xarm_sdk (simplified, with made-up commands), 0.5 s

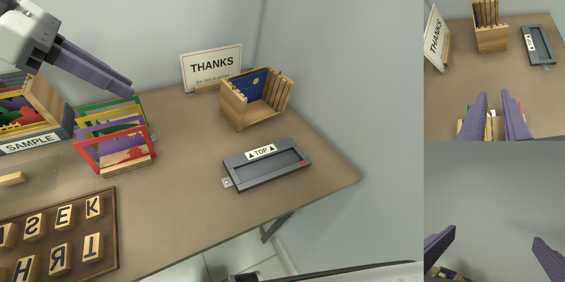R 602 -60 609, 67 64 -37, 54 -77 -36, 128. L 481 116 168, 12 -63 -76, -96 -27 7, 24. Camera 146 -10 386, 63 -8 -77, -13 -99 0
right.set_servo_cartesian([602.2, -60.2, 609.1, -136.1, -59.0, -4.6])
right.set_gripper_position(850)
left.set_servo_cartesian([481.2, 116.4, 168.4, 174.6, -40.0, -70.6])
left.set_gripper_position(161)

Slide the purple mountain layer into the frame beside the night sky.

right.set_servo_cartesian([602.2, -60.1, 609.1, -136.2, -59.0, -4.5])
left.set_servo_cartesian([449.8, 201.6, 164.7, 172.8, -38.7, -71.1])
